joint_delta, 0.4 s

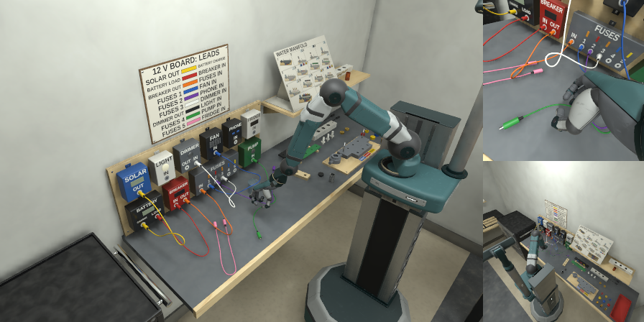R joints 55 50 115 -17 41, 391 -410 913, 35 19 -92, 5 -98 -19, 11, tips 18 28 106, 17 65 108, 7 44 74. Torso joints 777. Base. Camera 1275 307 1951, -60 -56 -57, -68 73 0

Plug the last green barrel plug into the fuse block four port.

R430570437478216501t500500500i500500500m500500500 B500500500
